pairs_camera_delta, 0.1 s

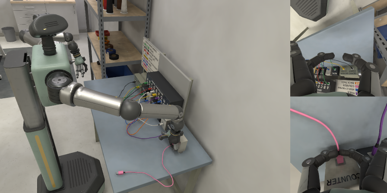R 168 316 1271, -5 70 71, -31 -69 66, 1, tips 0 -10 128, 23 103 129, 0 9 131, -23 104 128. L -510 -203 1690, 29 85 44, 14 -50 86, 18, tips 0 19 129, 23 -101 131, 0 -17 130, -23 -96 135. Base. Camera 1020, 8 -81 -59

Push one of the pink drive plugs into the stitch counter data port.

R: position x=+5 y=-1 z=+3 rotation rx=+0.1 ry=+0.0 rz=-0.2 grip=+19 thumb thumb_x=+0 thumb_y=-12 thumb_z=+0 index index_x=+0 index_y=+0 index_z=+0 middle middle_x=+0 middle_y=+11 middle_z=-2 ring ring_x=+0 ring_y=-2 ring_z=+2 | L: position x=+1 y=+0 z=+0 thumb thumb_x=+0 thumb_y=-1 thumb_z=-1 index index_x=+0 index_y=-3 index_z=-3 middle middle_x=+0 middle_y=+0 middle_z=+0 ring ring_x=+0 ring_y=-5 ring_z=-4 | base forward=+0 left=+0 turn_left=+0.0
